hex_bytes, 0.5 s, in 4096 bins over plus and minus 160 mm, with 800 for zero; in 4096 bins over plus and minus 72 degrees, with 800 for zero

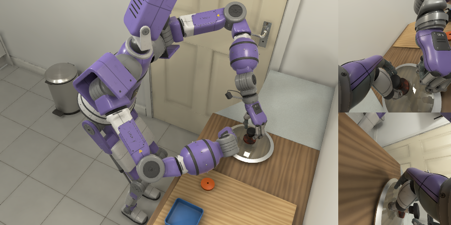R 271 1067 835, 57 80 22, -35 0 94, 27, tips 12 18 124, 14 76 125, 6 43 73, -10 40 65. L 343 1014 861, 0 100 1, -51 -1 86, 48, tips 15 -15 124, 23 -78 125, 7 -79 126, -10 -41 66. Base. Camera 1098, 0 72 69, 100 0 0

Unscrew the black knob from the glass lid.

800800800800800800BC18008008008008008008008008008008008007FB7F67F58097F4AF17EE800800800800800800800800800800800800800800800
